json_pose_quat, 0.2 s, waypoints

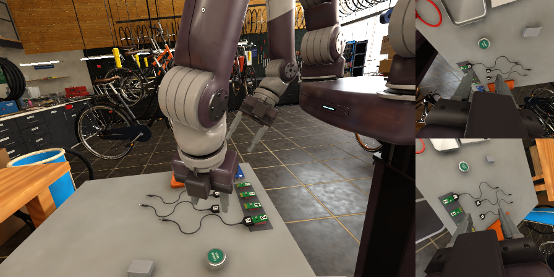R 344 -2 220, 55 24 -80, 83 -15 53, 60. L 416 204 181, 2 -41 -91, 96 -25 13, 50. Camera 375 525 412, 10 -94 -32, -99 -8 -9
{"right": {"position": [0.344, -0.002, 0.220], "rotation": [0.106, 0.695, 0.645, 0.299], "gripper": 0.060}, "left": {"position": [0.416, 0.204, 0.181], "rotation": [0.172, 0.783, 0.586, -0.116], "gripper": 0.050}}

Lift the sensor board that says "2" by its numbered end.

{"right": {"position": [0.301, 0.038, 0.140], "rotation": [-0.001, 0.923, 0.335, 0.187]}, "left": {"position": [0.410, 0.189, 0.152], "rotation": [0.179, 0.823, 0.523, -0.130]}}
